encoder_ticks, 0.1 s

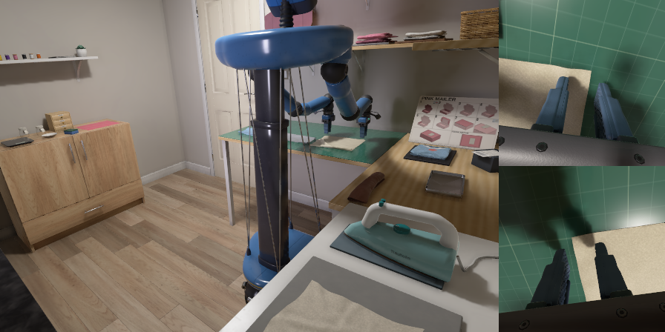R joints -6 43 55 0 -97 -87, 680 -155 839, 3 1 -100, -100 -5 -3, 32. L joints -13 42 58 -1 -98 -75, 663 88 839, 3 1 -100, 100 5 3, 32. Torso joints 623. Base. Camera -1204 -821 1380, 70 62 -36, 65 -76 -6
1983,2543,2678,2050,946,1055,32,1904,2528,2706,2038,931,1199,32,623,0,0,2048

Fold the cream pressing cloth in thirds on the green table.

1982,2568,2613,2046,962,1055,32,1909,2549,2650,2049,945,1196,32,623,0,0,2048
